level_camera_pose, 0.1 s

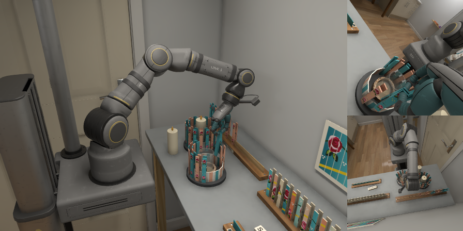R 155 486 861, 1 100 -2, -85 0 -52, 0, tips 15 32 90, 15 49 91, 5 38 52. Base. Camera 634, -1 43 90, 100 2 0
R539622465501600498415500448000t500500500i500500500m500500500 B500500500

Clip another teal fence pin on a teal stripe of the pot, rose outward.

R539625464501600497415500448000t502513492i503487492
